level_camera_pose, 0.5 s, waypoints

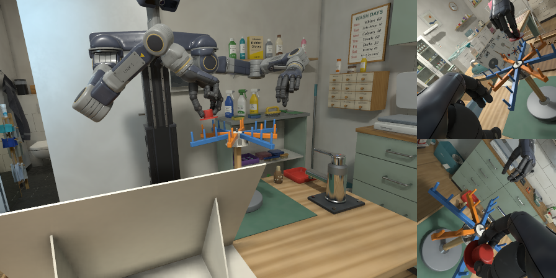R -8 86 715, 12 99 -9, 86 -6 51, 22, tips 15 28 124, 24 65 126, 6 65 125, -10 42 56, -22 42 51. L 268 81 880, -18 94 -30, 47 35 81, 40, tips 15 -19 125, 24 -74 125, 6 -74 125, -10 -40 66, -21 -39 59. Base. Camera 402, -1 23 97, 100 5 0
R498521429512599491586494551022t500500500i500500500m500500500r500500500l500500500 L567520470482594470547535581040t500500500i500500500m500500500r500500500l500500500 B500500500

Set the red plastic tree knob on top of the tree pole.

R518523436502600499566499575007t501515496i499492498m500492497 L567520470482594470547535581039m499500501r500500499
